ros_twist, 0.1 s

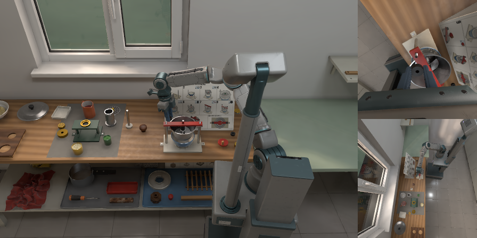R 376 468 217, -5 -17 -98, 96 -29 0, 26. Base. Camera -811 312 1272, 74 7 -67, 10 -99 1

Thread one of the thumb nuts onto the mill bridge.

twist: {linear: {x: 0.015, y: 0.059, z: -0.031}, angular: {x: 0.00, y: 0.00, z: 0.00}}
gripper: {position: 0.000}
cmd_vel: {linear: {x: 0.000, y: 0.000}, angular: {z: 0.00}}
